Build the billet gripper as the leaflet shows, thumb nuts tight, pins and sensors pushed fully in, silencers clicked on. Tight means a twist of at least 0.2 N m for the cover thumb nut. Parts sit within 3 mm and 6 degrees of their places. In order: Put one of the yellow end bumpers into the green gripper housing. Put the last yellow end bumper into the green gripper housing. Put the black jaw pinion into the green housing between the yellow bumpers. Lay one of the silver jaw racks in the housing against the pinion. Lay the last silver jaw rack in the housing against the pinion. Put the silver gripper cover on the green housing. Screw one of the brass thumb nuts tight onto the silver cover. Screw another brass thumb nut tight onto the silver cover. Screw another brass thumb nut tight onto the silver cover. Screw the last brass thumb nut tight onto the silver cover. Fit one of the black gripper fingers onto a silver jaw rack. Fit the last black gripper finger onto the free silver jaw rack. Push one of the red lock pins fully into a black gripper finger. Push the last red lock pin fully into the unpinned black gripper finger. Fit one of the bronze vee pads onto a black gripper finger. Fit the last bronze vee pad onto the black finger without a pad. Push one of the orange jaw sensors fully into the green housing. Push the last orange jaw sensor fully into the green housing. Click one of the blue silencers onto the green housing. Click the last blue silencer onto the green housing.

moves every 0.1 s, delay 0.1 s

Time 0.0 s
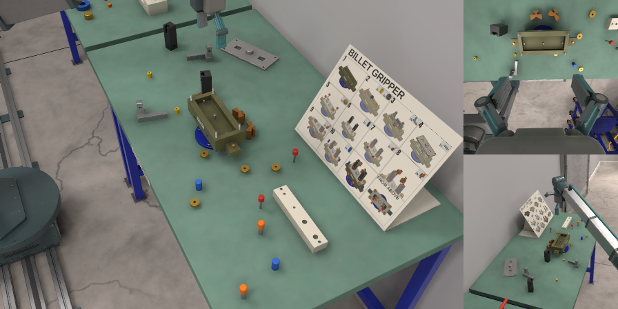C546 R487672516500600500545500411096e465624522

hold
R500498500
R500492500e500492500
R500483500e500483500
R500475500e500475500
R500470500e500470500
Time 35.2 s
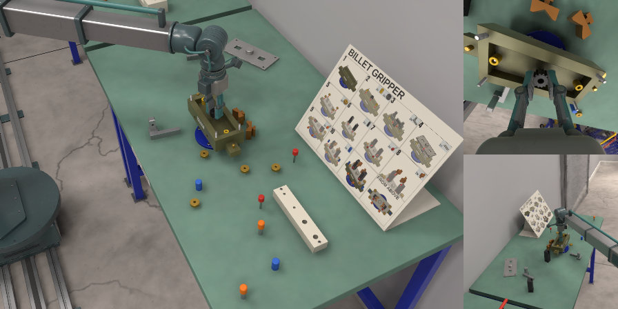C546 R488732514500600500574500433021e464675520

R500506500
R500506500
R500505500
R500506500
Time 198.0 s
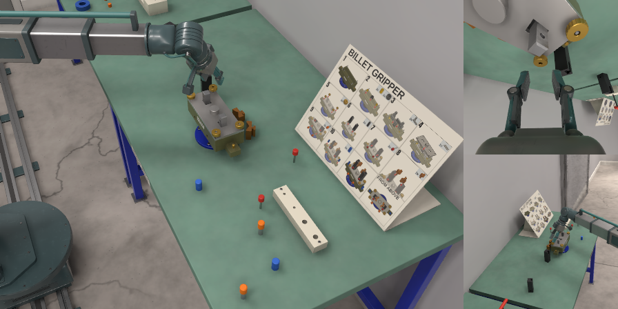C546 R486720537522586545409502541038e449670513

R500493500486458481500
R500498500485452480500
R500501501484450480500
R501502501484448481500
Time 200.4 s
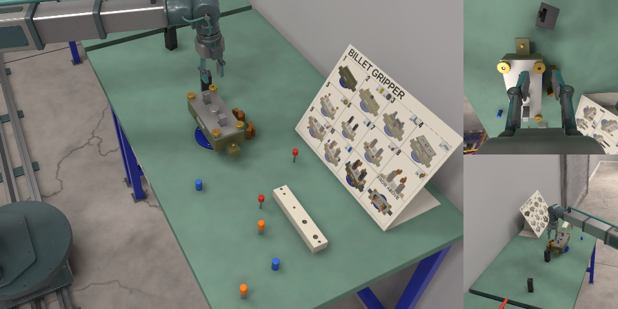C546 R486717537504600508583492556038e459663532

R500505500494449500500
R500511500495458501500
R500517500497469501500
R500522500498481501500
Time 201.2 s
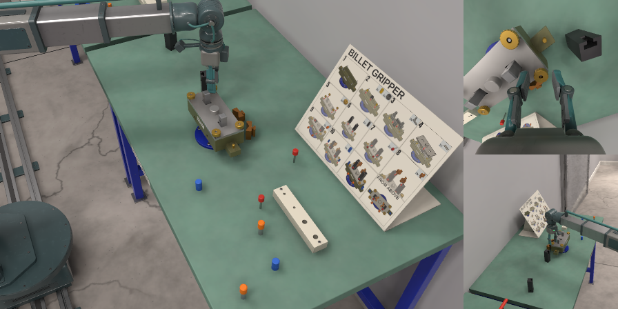C546 R487726537500600500516500599038e461670535

hold
hold
hold
hold
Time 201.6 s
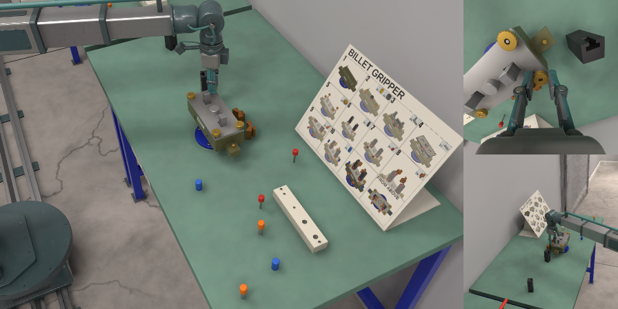C546 R487728538500600500516500599024e462671536

hold
hold
R500500500500512500500
R500500500500525500500
R500500500500543500500
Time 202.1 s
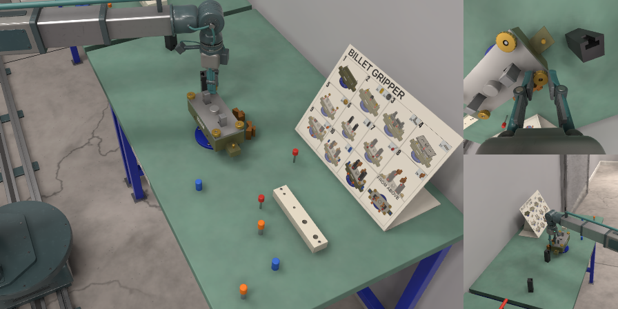C546 R487728538500600500519500598024e462671535

R500500500500555500500
R500500500500563500500
R500500500500565500500
R500500500500566500500
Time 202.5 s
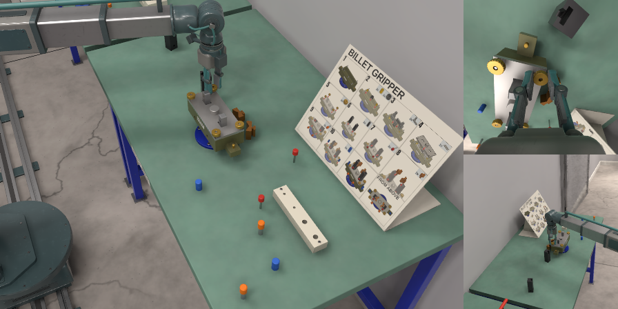C546 R487728538500600500579500561024e462671536

R500500499500566500500
R500500499500567500500
R500500499500567500500
R500500500500566500500
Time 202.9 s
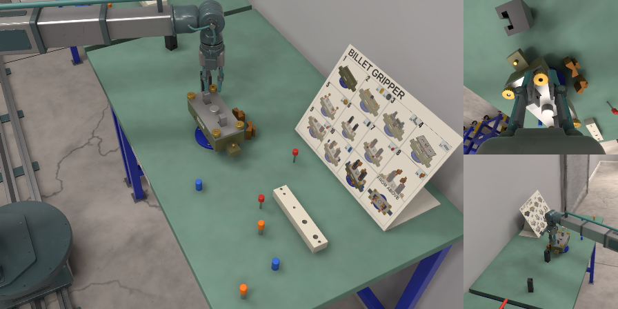C546 R487728538500600500598500482024e462671535

R499500500500566500500
R499500500500566500500
R499500500500567500500
R499500500500567500500
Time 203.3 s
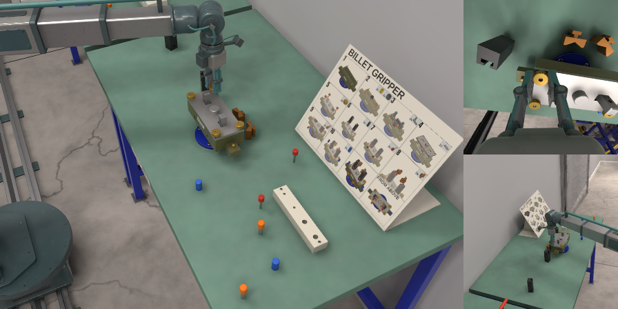C546 R487728538500600500554500416024e462671535

R499500500500566500500
R499500500500566500500
R499500500500566500500
R499500500500566500500
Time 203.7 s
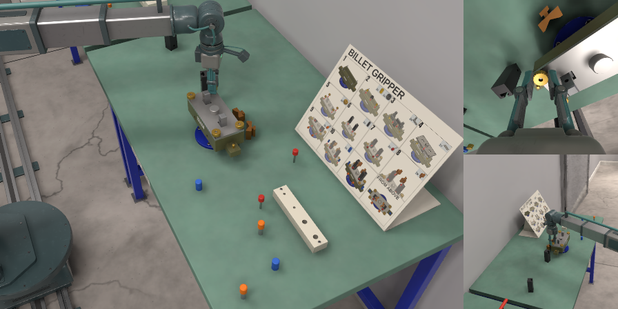C546 R487728537500600500484500401024e462672535

R499500500500566500500
R499500500500567500500
R499500500500567500500
R499500500500566500500
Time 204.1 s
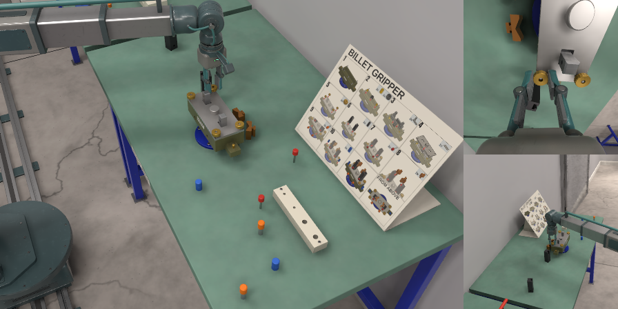C546 R487728537501600500411500455024e461672535

R499500500500566500500
R500500500501566500500
R500500500501567500500
R500500500500566500500
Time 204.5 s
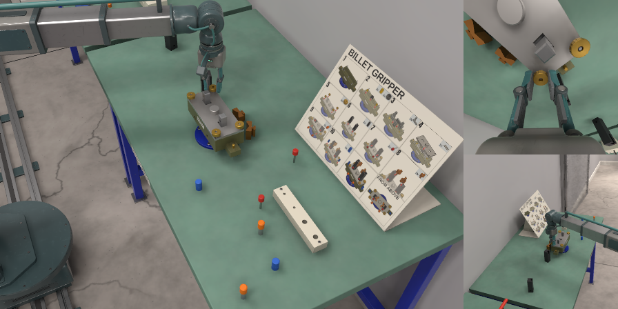C546 R487728537500600500406500535024e461672535

R500500500500564500500
R500500500500555500500
R500500500500542500500
R500500500500525500500
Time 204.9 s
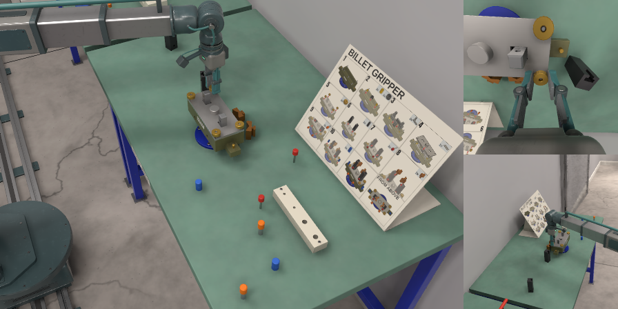C546 R487728537500600500455500589024e461672535

hold
hold
hold
hold
R500500500500489500510
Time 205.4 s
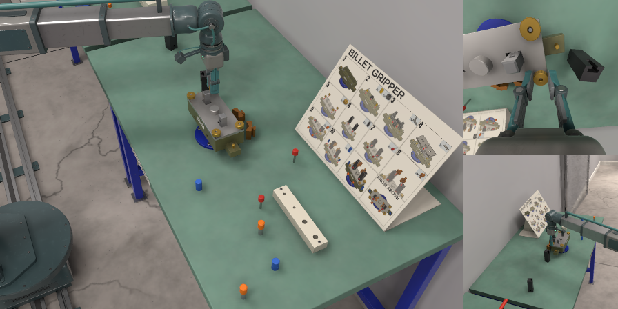C546 R487728537500600500469500595024e461672535

R500500500500475500507
R500500500500458500500
R500500500500445500500
R500500500500437500500
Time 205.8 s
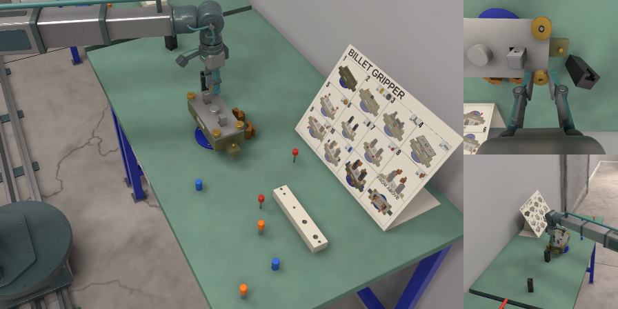C546 R487728537500600500445500584029e461672535

R500500500500434500500
R500500500500434500500
R500500500500434500500
R500500500500434500500
